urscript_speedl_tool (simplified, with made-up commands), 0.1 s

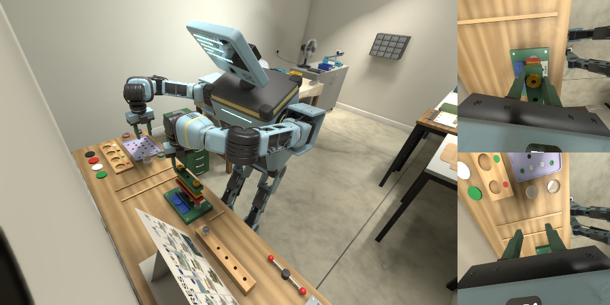R -378 540 886, 0 100 1, 76 -1 65, 46. L -181 592 721, 0 100 0, 92 0 40, 35. Base. Camera 761, 3 58 82, 100 -5 0

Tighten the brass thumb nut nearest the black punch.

right: speedl(in_tool([0.000, 0.000, 0.000, 0.00, 0.00, 0.00]), a=5)
right: rq_move(149)
left: speedl(in_tool([0.000, 0.000, 0.000, 0.00, 0.00, 0.00]), a=5)
left: rq_move(175)
set_base([0.000, 0.000, 0.00])
